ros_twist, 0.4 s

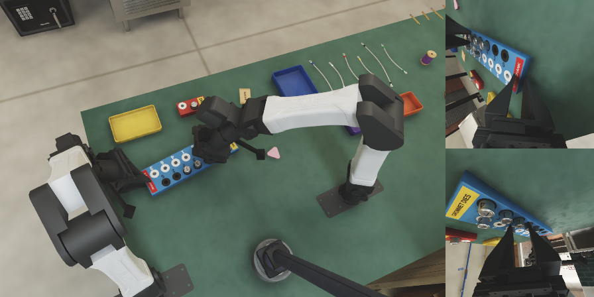R 314 24 42, 21 49 -84, -91 41 0, 31. L 326 214 22, 6 -67 -74, -8 74 -67, 19. Camera -16 202 870, 37 -24 -90, -44 -90 6

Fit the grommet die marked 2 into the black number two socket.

right_twist: {linear: {x: 0.067, y: -0.057, z: 0.050}, angular: {x: -0.05, y: 0.02, z: -0.20}}
right_gripper: {position: 0.031}
left_twist: {linear: {x: 0.000, y: 0.000, z: 0.000}, angular: {x: 0.00, y: 0.00, z: 0.00}}
left_gripper: {position: 0.018}
